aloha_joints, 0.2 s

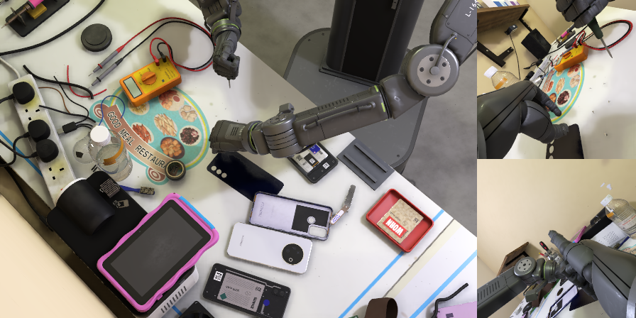R joints 17 72 -78 118 78 56 53, 386 -190 154, 41 91 9, 89 -42 16, 0, tips 59 78 67, 19 36 49, 5 34 43, -10 33 39, -23 30 41. L joints 60 -6 -83 48 100 -41 -55, 500 -205 38, 0 -20 -98, 0 98 -20, 6, tips 13 -26 104, 13 -53 105, 6 -37 63, -8 -34 55, -18 -33 50. Torso joints 718. Base. Camera 1045 67 1380, -36 -16 -92, -34 94 -3
[1.043, -0.112, -1.452, 0.845, 1.743, -0.715, -0.968, 0.08, 0.013, -0.026, 0.104, 0.013, -0.053, 0.105, 0.006, -0.037, 0.063, -0.008, -0.034, 0.055, -0.018, -0.033, 0.050, 0.298, 1.262, -1.367, 2.063, 1.354, 0.984, 0.924, 0.00, 0.059, 0.078, 0.067, 0.019, 0.036, 0.049, 0.005, 0.034, 0.043, -0.010, 0.033, 0.039, -0.023, 0.030, 0.041, 0.718, 0.000, 0.000, 0.000]

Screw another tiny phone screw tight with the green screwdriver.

[1.043, -0.111, -1.452, 0.847, 1.742, -0.715, -0.967, 0.07, 0.012, -0.026, 0.104, 0.013, -0.053, 0.105, 0.005, -0.037, 0.063, -0.008, -0.034, 0.055, -0.017, -0.033, 0.050, 0.298, 1.038, -1.291, 2.011, 1.664, 1.045, 0.571, 0.00, 0.054, 0.081, 0.067, 0.019, 0.037, 0.047, 0.005, 0.037, 0.044, -0.010, 0.035, 0.039, -0.024, 0.031, 0.040, 0.717, 0.000, 0.000, 0.000]
